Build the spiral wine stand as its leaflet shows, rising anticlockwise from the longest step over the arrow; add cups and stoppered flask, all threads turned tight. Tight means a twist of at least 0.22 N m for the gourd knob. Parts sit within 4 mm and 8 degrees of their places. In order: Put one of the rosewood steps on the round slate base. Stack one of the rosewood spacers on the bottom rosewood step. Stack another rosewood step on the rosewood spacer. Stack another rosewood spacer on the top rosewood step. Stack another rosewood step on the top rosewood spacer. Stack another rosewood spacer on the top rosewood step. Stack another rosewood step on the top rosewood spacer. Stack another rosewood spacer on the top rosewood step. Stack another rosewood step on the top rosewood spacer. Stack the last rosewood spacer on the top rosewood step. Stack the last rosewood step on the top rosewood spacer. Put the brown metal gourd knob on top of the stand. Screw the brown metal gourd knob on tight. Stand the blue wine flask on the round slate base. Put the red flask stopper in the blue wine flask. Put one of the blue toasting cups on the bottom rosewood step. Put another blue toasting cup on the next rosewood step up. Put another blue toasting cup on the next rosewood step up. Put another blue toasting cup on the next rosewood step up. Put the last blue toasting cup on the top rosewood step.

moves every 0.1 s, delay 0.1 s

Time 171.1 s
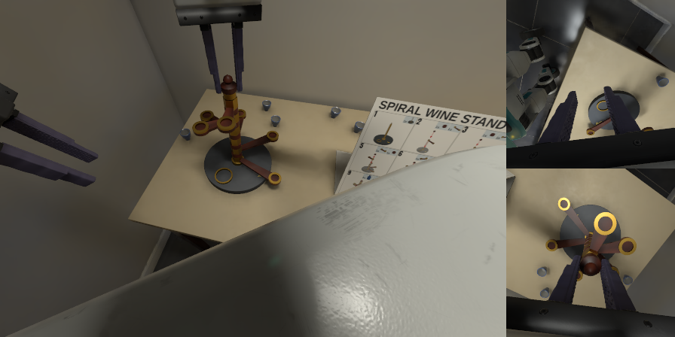C557 R486562342500600500401500513034e557492317 L421575296527596511464500593047e372536225 E477557

R500499500500554500500
R500499500500554500500e495488491
R500499500500554500500e497493494
R500499500500554500500
R500499501500554500500
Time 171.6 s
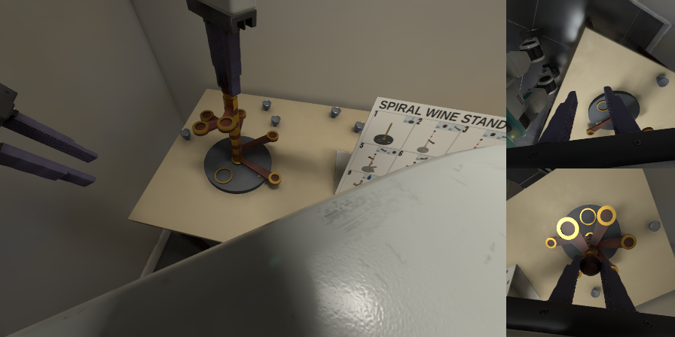C557 R486561342500600500451500587034e555487314 L421575296527596511464500593047e372536225 E477557

R500499500500554500500
R500499500500551500510e490482485
R500499500500534500500e485477479
Re489484485
R500499500500483500500e504506506
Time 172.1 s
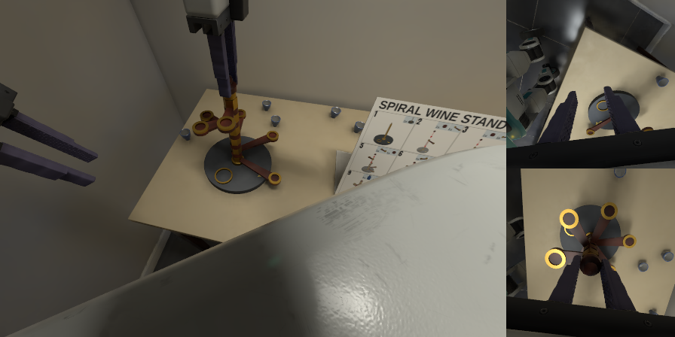C557 R486562342500600500531500595036e551479307 L421575296527596511464500593047e373536225 E477557

R500499500500458500500
R501501501500448500500
R500500500500446500500
R500500500500446500500
R500500501500446500500e504512509
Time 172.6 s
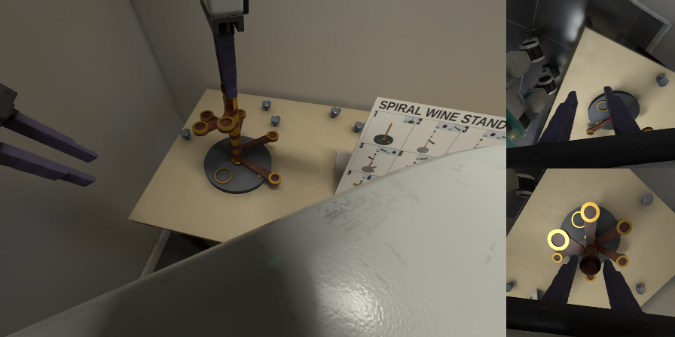C557 R486561342500600500442500582044e556487314 L421575296527596511464500593047e372536225 E477557

R500501500500447499500
R500501499500447499500e502510507
R500500500500446500500
R500500500500446500500e503510506
R501501500500446500500
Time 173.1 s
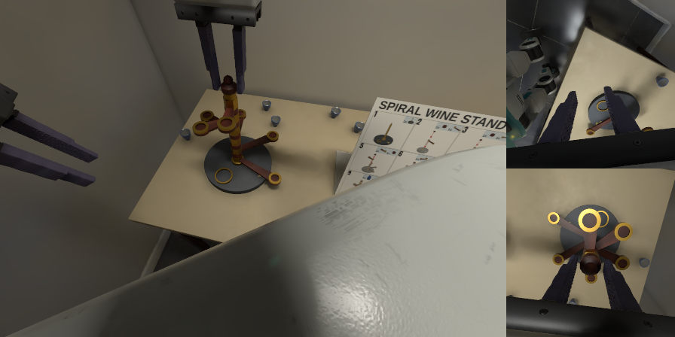C557 R486561342500600500400500492044e558493318 L421575296527596511464500593047e372536225 E477557

R500500500500446500500e501509505
R500500500500446500500
R500500500500446499500
R500500500500447499500e500508504
R500500500500447500500e500504502
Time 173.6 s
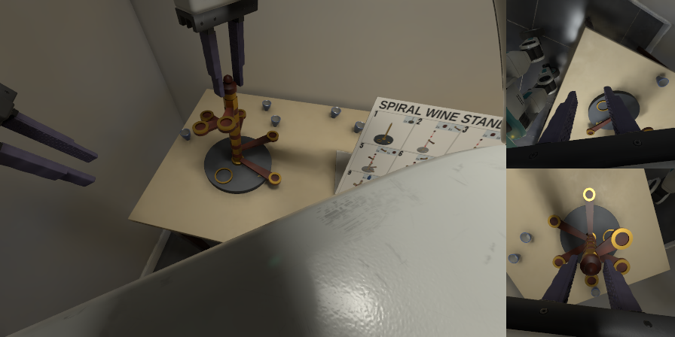C557 R486561342500600500447500415044e558499321 L421575296527596511464500593047e372536225 E477557

R500500500500446500500e501503501
R500501500500446500500
R500500500500446500500e500506503
R500500500500446500500
R500500500500446500500
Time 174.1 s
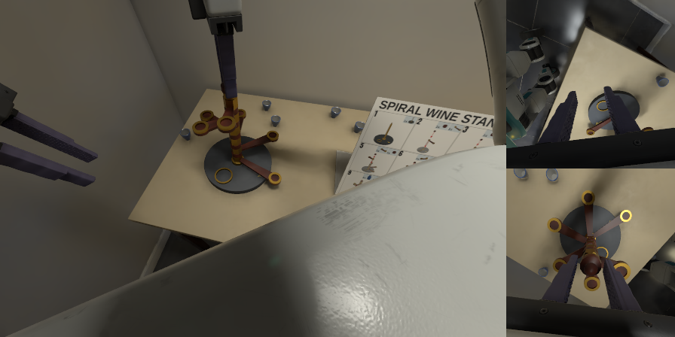C557 R486561342500600500555500416044e558502323 L421575296527596511464500593047e372536225 E477557

R500500500500446500500e500507503
R500500500500446500500
R500500500500446500500
R500500500500447500500e501506502
R500500500500447500500
